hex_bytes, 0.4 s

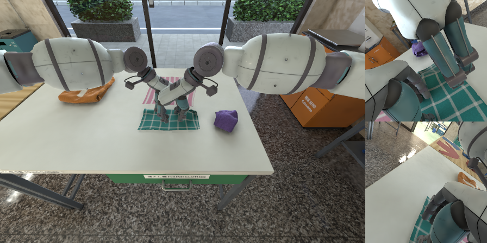R -37 402 381, 0 100 0, -100 0 0, 34, tips 21 31 153, 30 85 155, 6 86 155. L -58 449 478, 1 100 0, -100 1 1, 34, tips 21 -31 153, 30 -85 155, 6 -85 155. Base. Head 0 48. Camera 1270, 0 74 67, 100 0 0

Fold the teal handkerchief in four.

800800800800800800B58800800800800800800800800800800800800800800800CBF8017CC800800852807800841801800800800800800
